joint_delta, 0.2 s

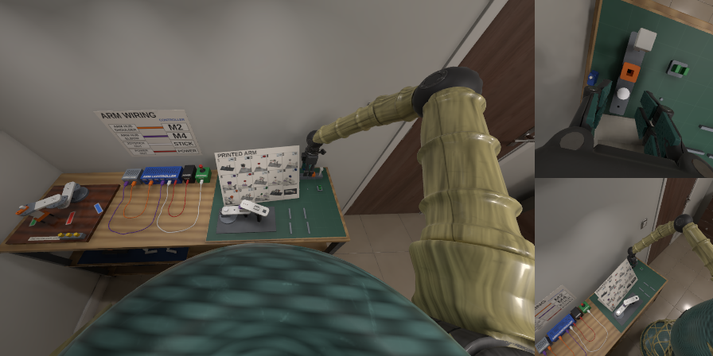R joints 103 20 31 84 -62 -40 -52, 813 -183 82, -1 0 -100, -100 -9 1, 50. Torso joints 842. Head 4 52. Camera 125 4 883, 61 4 -79, 7 -100 0

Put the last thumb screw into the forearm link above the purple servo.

R498498499498495506495500 E501500
